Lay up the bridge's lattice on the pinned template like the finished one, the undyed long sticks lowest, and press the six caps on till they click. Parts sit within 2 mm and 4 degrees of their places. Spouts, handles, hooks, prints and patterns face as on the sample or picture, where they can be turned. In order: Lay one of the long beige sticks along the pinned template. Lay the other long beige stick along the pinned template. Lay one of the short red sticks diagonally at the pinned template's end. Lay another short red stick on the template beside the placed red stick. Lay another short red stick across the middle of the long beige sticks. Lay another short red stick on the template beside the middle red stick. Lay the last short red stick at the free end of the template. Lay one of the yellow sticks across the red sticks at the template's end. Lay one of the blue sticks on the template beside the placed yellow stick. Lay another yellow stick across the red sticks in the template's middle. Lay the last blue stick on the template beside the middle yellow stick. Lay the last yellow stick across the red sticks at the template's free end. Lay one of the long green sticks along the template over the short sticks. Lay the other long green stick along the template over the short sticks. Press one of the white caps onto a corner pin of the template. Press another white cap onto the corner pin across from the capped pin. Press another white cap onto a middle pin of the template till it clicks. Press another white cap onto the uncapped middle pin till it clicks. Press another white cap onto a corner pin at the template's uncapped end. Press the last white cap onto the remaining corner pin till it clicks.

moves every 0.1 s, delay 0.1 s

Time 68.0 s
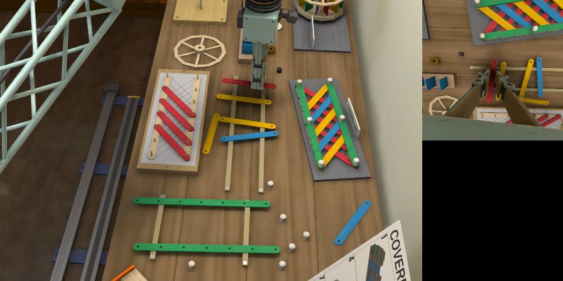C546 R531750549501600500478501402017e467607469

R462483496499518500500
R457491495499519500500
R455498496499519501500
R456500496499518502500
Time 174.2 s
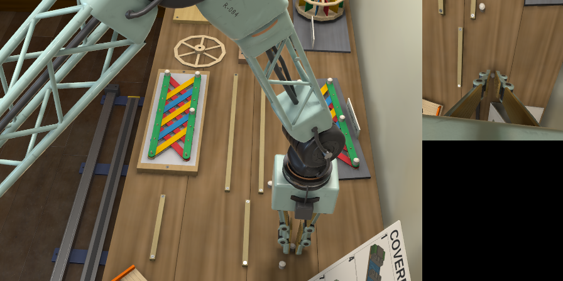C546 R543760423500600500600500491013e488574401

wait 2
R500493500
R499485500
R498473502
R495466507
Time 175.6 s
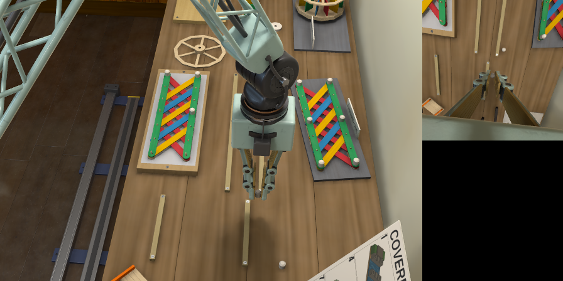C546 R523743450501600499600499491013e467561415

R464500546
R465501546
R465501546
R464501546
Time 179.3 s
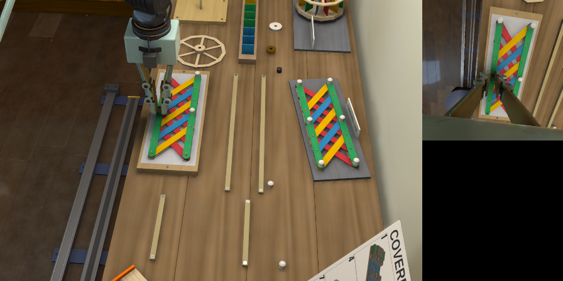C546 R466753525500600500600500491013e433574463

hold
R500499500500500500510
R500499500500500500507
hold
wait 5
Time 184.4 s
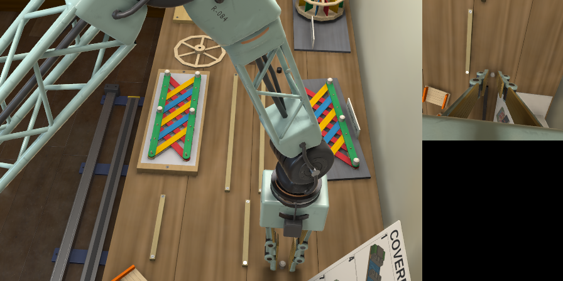C546 R537759412500600500600500491026e486570395

hold
hold
hold
R500500500500500500474
hold
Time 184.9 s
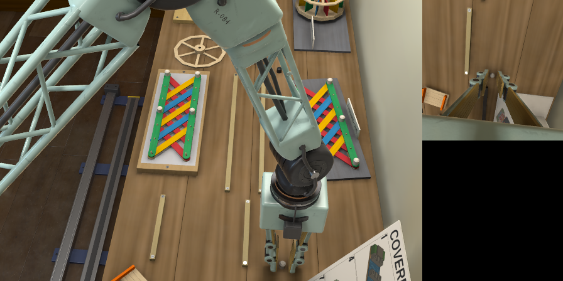C546 R537760412500600500600500491026e487570395

hold
hold
hold
hold
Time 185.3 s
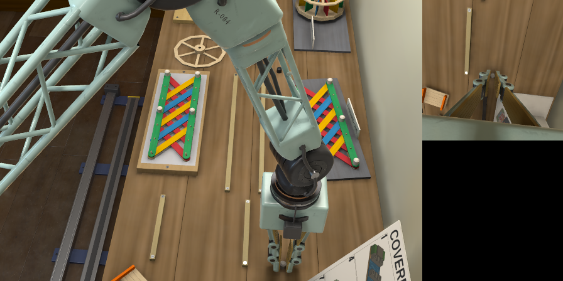C546 R537760412500600500600500491013e487570395

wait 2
R500494500
R499486500
R498473502
R496465506
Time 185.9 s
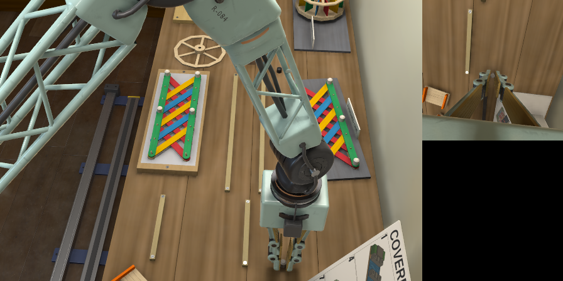C546 R537758412500600500600500491013e485569395

R486466519
R476474533
R469487544
R466495546
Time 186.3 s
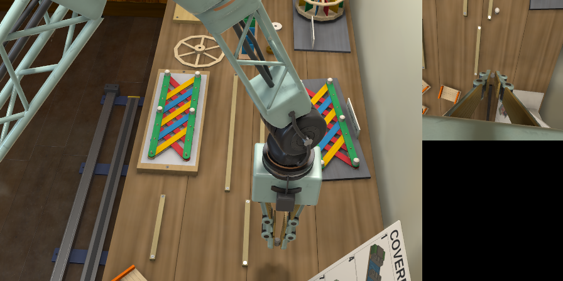C546 R532745419501600500600499491013e474559396

R466500547
R466501546
R466501547
R465501547
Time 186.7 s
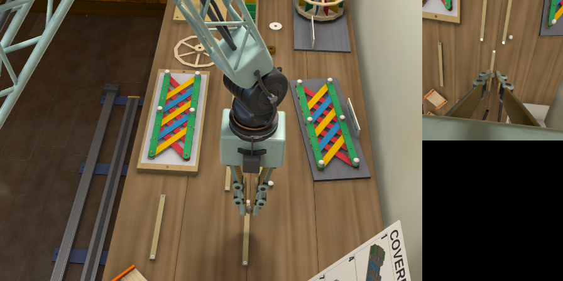C546 R518743439501600498600498491013e465557409

R465500547
R466501547
R466501547
R466501547
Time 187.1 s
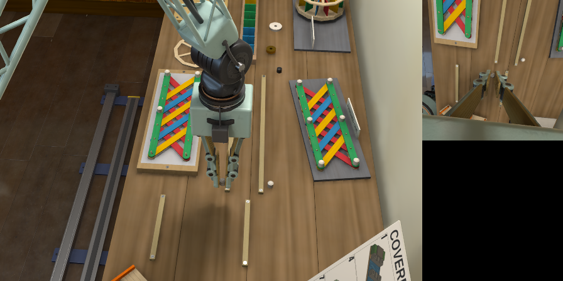C546 R504743458501600498600498491013e456557422

R466501546
R467503545
R472507539
R478511531
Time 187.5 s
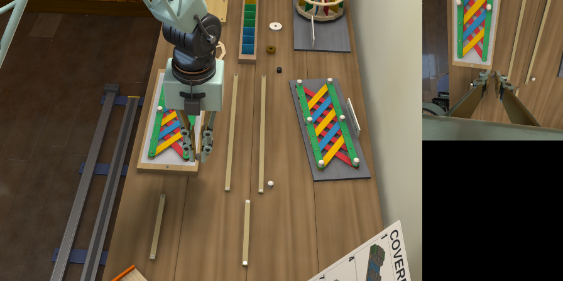C546 R490744477501600498600499491013e447559433

R487514518
R495514507
R500509501
R500503500
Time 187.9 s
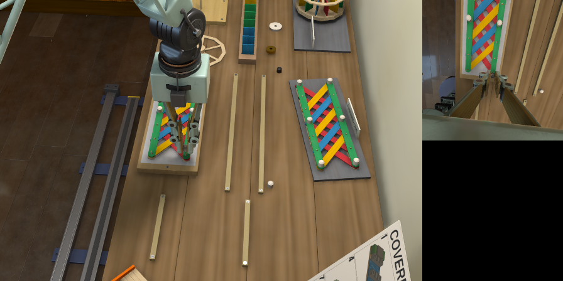C546 R484749486501600499600499491013e445562441

hold
hold
R500501500
R500503500
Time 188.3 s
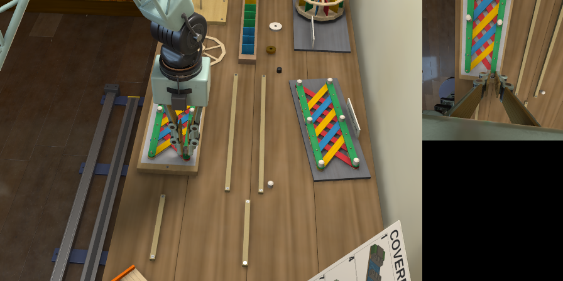C546 R484749486500600500600500491013e446563441

R500505501
R500506501
R500506500
R500506500
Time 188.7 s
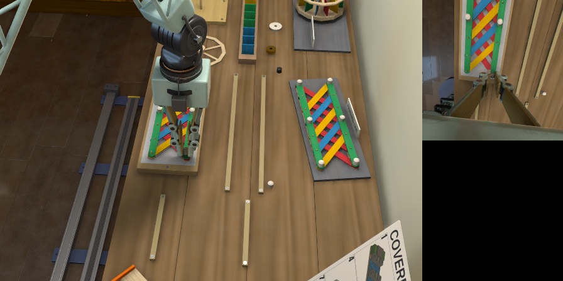C546 R484751486500600500600500491013e447564442

R500505500
R500505500
R500505500
R501506500
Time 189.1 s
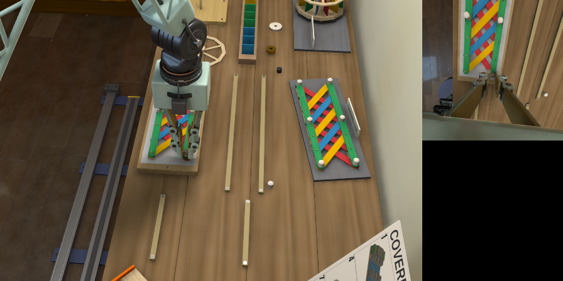C546 R484753486500600500600500491013e448565442

hold
hold
R500503500
R500500500
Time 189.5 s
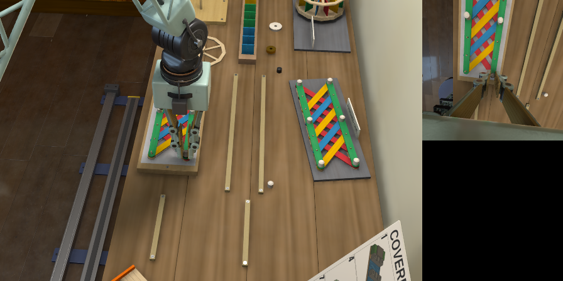C546 R484753486500600500600500491013e448565442

R500499500
hold
hold
R500499500500500500510
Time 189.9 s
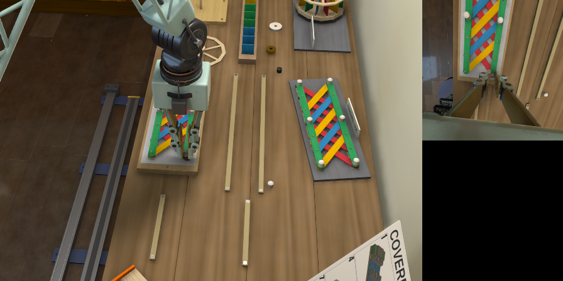C546 R484753486500600500600500491013e448565442

R500499500500499500507
hold
R500499500500500500500
hold
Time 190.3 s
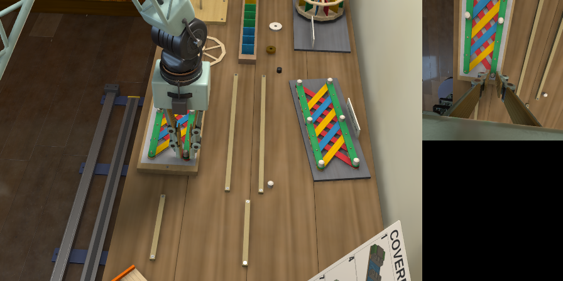C546 R484752486500600500600500492020e447565442

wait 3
R500494500500500500506
R501488500500501500500
R507482498500504500500
R514481496500508500500
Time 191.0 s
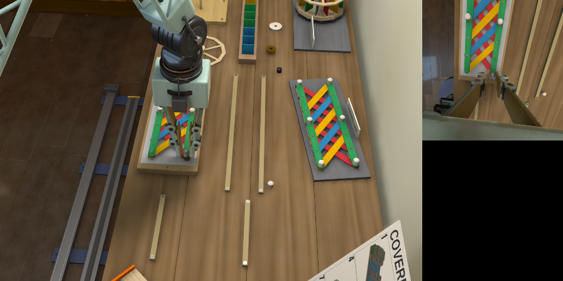C546 R484750486500600500600500491022e446563441

R519485493500513500500
R521492492500517500500
R523498492500519500500
R523499492499519500500
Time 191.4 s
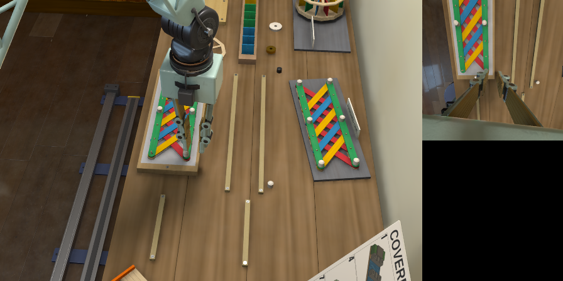C546 R491744484500600500597500474026e448560436

R523499492499519500500
R523500493500519499500
R523500492500520499500
R522500492500520499500
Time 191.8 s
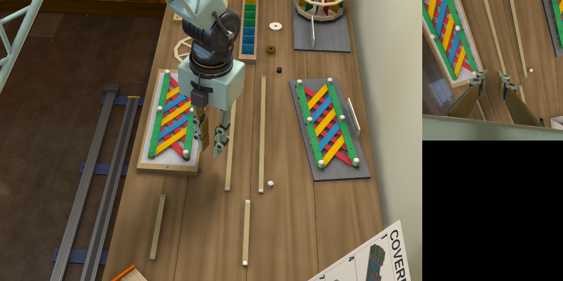C546 R501744480499600500586501448026e453562433

R523500492500519499500
R522500492500519499500
R522500492500519499500
R523500492500519500500
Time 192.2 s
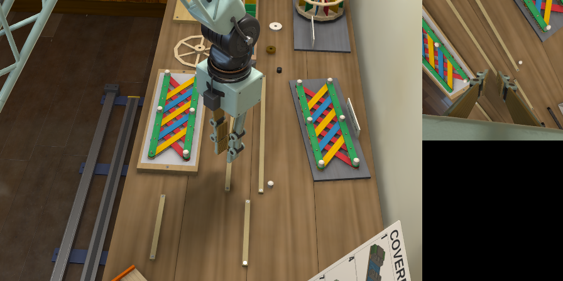C546 R510744477500600500567501426026e458564430

R523500492500519500500
R523500492499519499500
R522500492499519499500
R522500492500519499500
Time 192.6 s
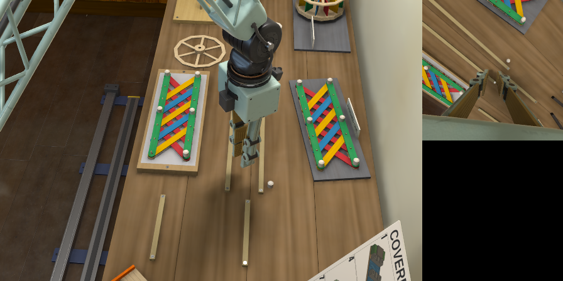C546 R519744473499600500544501410026e464566428

R523502492500519499500
R522504492500519499500
R521507492500519499500
R520510493500519499500
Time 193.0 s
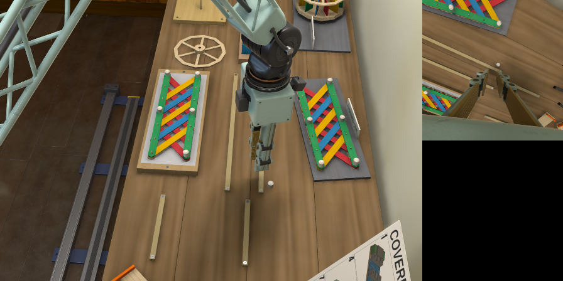C546 R529744470499600500517500402026e469568425

R515516495500516499500
R511521496500513499500
R506520498500507499500
R502514500
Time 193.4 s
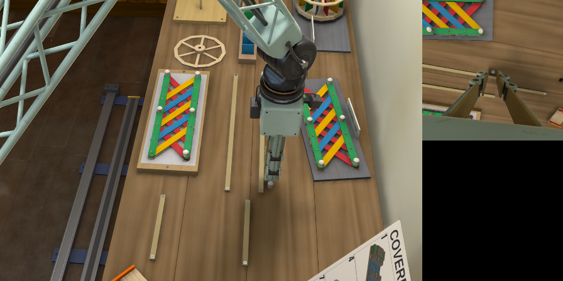C546 R535751467499600500493500400026e475574425

R500507500500500499500
hold
hold
hold
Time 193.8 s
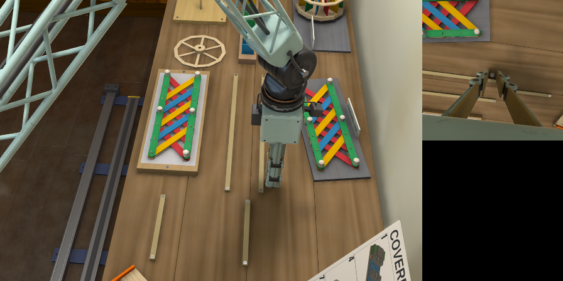C546 R536755467500600500491500400026e477576427

R501505501
R502509501
R502512500
R501510500
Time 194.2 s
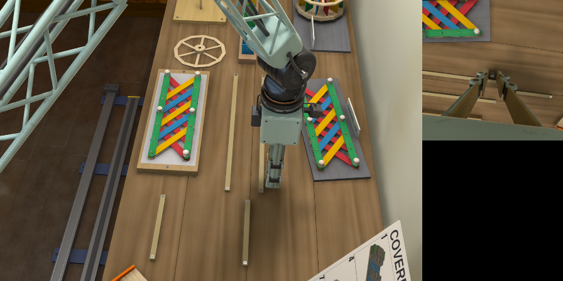C546 R536756467500600500491500400026e478577427

R500508500
R500507500
R500504500
hold
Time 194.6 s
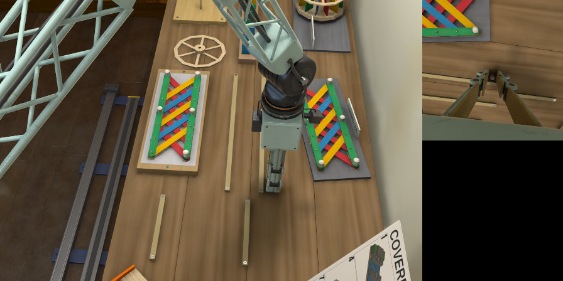C546 R536760467500600500491500400026e480580428

hold
hold
R500500500500500500474
hold
hold
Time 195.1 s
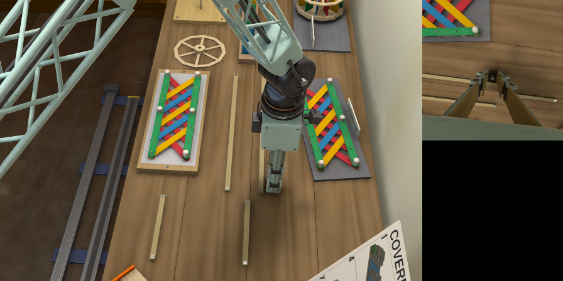C546 R537760468500600500491500400026e480580428

hold
hold
hold
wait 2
R500495500
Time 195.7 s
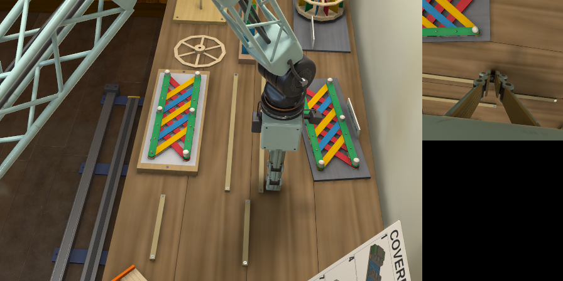C546 R537760468500600500491500400013e480580428

R499487500
R498475500
R494467501
R480466506
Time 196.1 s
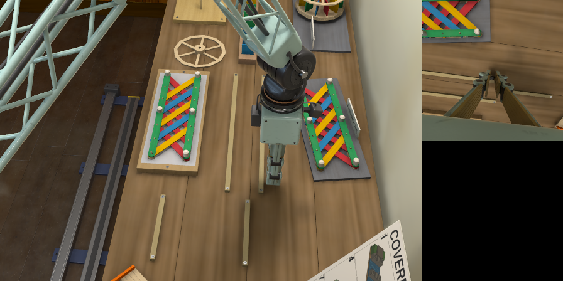C546 R536753468501600500491501400013e477576427

R464473510
R452485513
R447493514
R446499515
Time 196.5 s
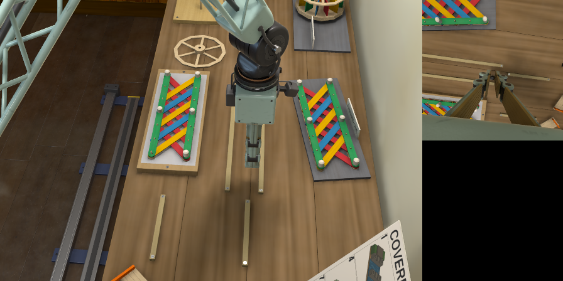C546 R521744472502600500491500400013e465566426

R446500514
R447501515
R446500515
R446501515
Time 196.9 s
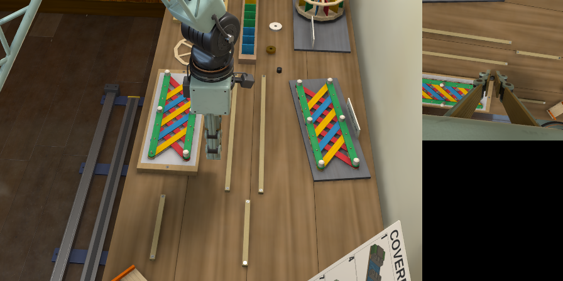C546 R498743478502600500491500400013e453561432

R446501514
R447501514
R449502514
R457507512
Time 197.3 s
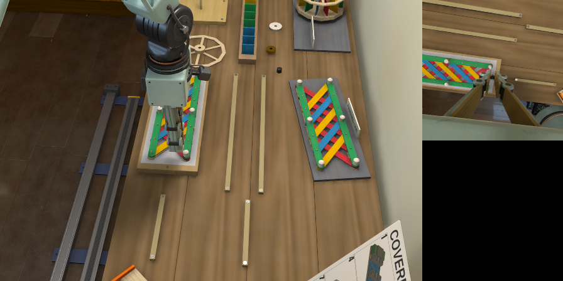C546 R476744484502600500491500400013e440557437

R466511509
R480513505
R492513502
R499509500
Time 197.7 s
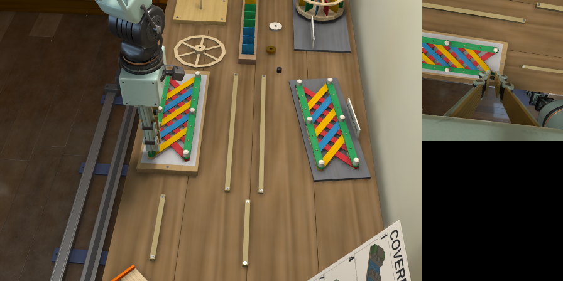C546 R464748488501600500491500400013e433558443

hold
hold
hold
R500501501
R500503501
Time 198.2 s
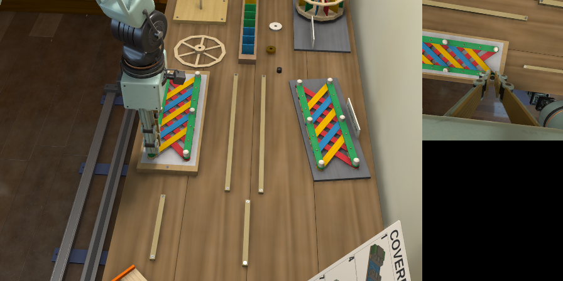C546 R464749488500600500491500400013e435559444

R500505500
R500505500
R500505500
R500505500
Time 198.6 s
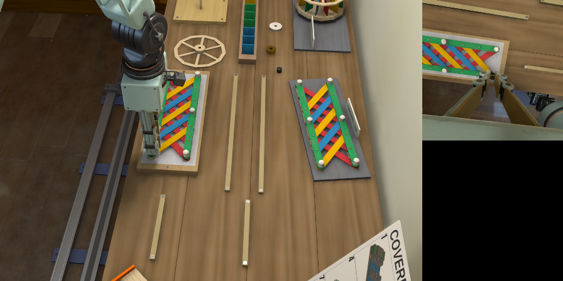C546 R464751488500600500491500400013e435560445

R500506500
R500505500
R500505500
R501506500
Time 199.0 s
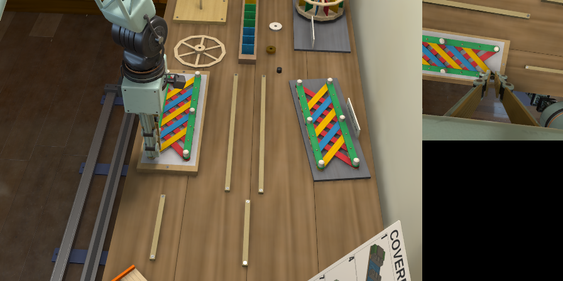C546 R464753488500600500491500400013e436561446

hold
hold
R500502500
R500499500
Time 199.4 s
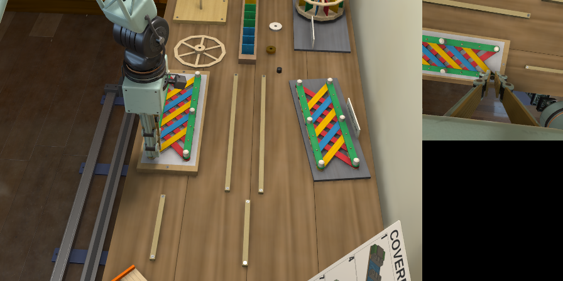C546 R464753488500600500491500400013e437561446

hold
hold
R501498500500500500510
R501498500500500500507
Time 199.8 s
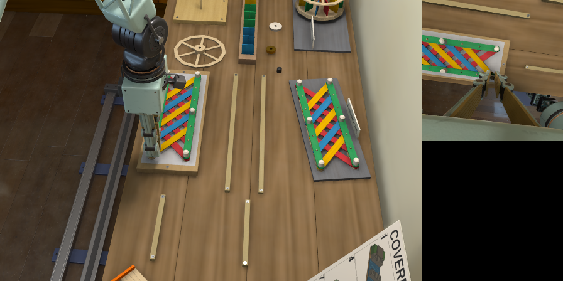C546 R464753488500600500491500400013e436561446

hold
R500499500
hold
hold
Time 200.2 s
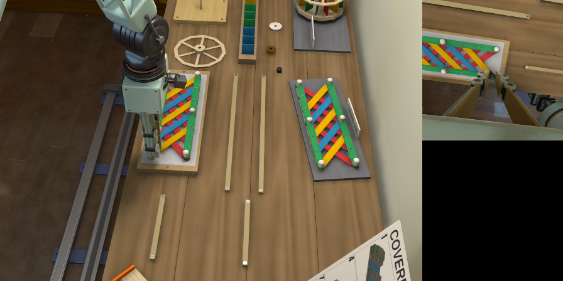C546 R464752488500600500491500400020e436561446

hold
R500493500500500499540
R500483500
R498473499500500500500
R499479499
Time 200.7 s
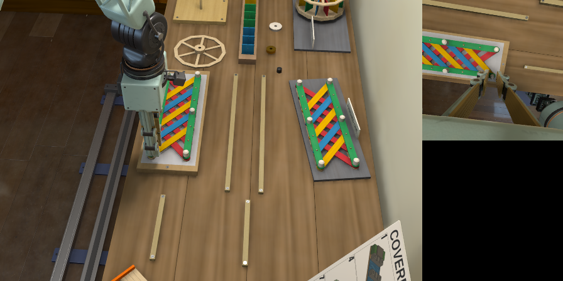C546 R464749488500600500491500400030e435559444

hold
hold
hold
hold
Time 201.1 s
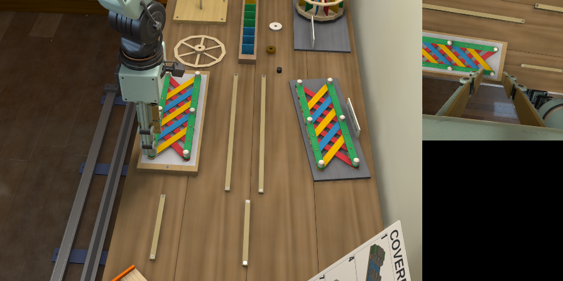C546 R464744488500600500491500400060e432556440

R508498501
R517495503
R532490505
R544485507
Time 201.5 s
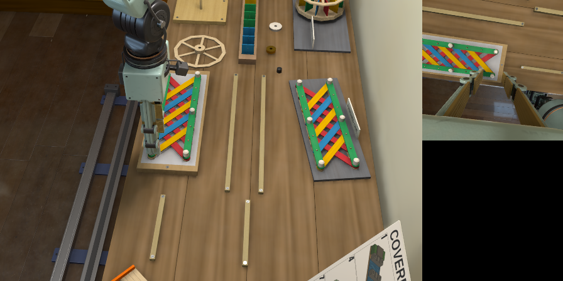C546 R467743488500600500491500400060e434556440

R551480507
R553476506
R552473504
R550472502
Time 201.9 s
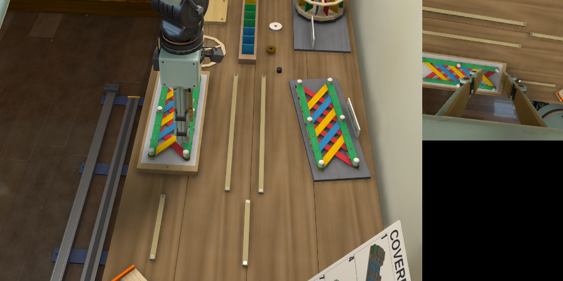C546 R487735491499600500491500400060e442557435

R543474502
R536478502
R526485501
R517490500
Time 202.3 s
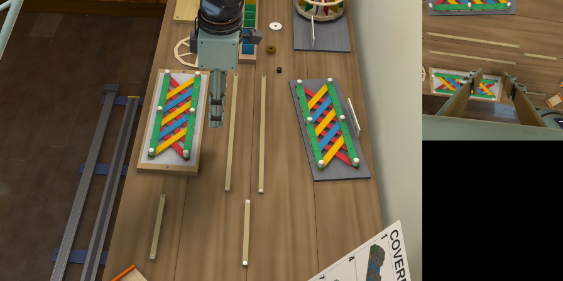C546 R505724491498600500491500400060e447557430

R507496500
hold
hold
R500500500
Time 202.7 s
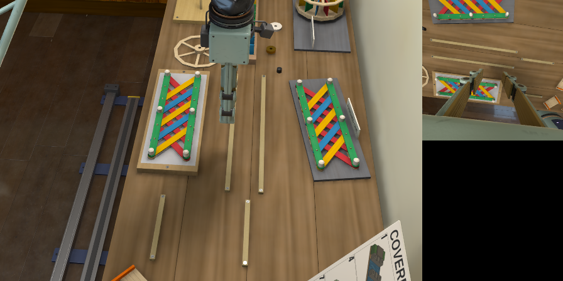C546 R509721491499600500491500400060e449557429

hold
hold
hold
hold
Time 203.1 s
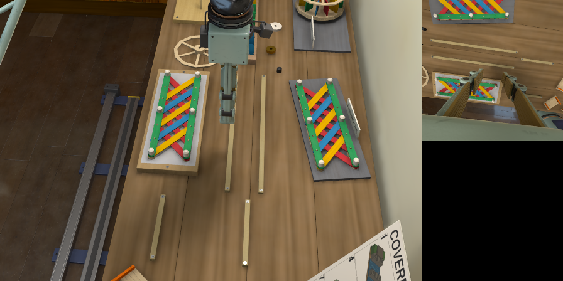C546 R509721491500600500491500400060e448557429

hold
hold
hold
hold
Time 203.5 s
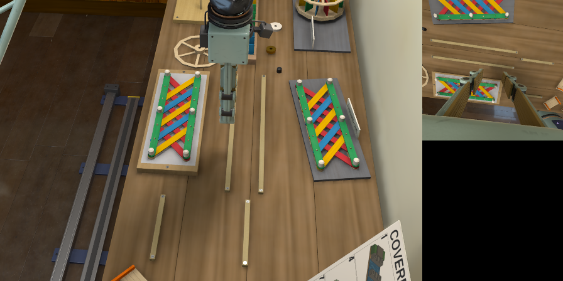C546 R509721491500600500491500400060e448557429

done
